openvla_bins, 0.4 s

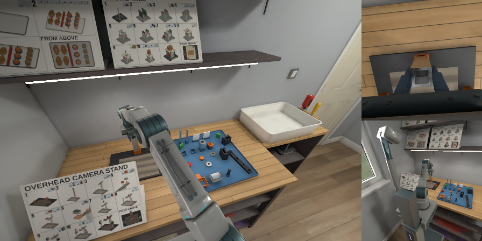R -302 118 914, -4 72 69, 96 -16 21, 36. Base. Camera 775, 0 -81 -59

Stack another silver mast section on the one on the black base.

128 128 128 128 128 128 108 128 128 128
